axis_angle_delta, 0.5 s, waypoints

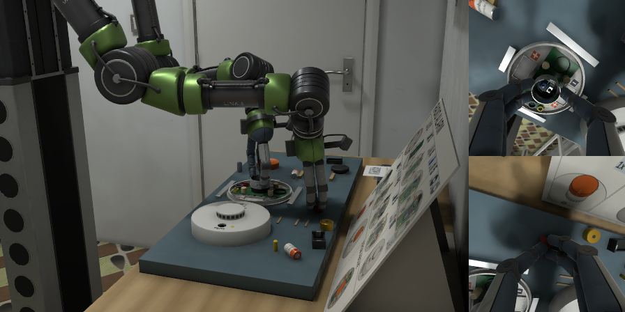R 623 -74 49, 14 -7 -99, 36 -92 12, 0, tips 0 -7 146, 12 9 147, -12 3 145. L 488 -5 69, 0 0 -100, 49 -87 0, 38, tips 0 28 145, 12 -27 146, -12 -27 147. Base. Camera 798 -1022 431, -33 90 -28, 94 33 -3

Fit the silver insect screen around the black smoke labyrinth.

right position: 0.0 0.0 0.0; thumb: 0.0 0.5 -0.2; index: 0.0 -0.8 -0.3; middle: 0.0 -0.1 -0.1
left position: 0.0 0.0 -1.0; rotation: 0.12 0.38 0.92 0.9; gripper: 4.0; thumb: 0.0 0.2 0.0; index: 0.0 -0.2 0.0; middle: 0.0 -0.2 0.0
base: 0.0 0.0 0.0
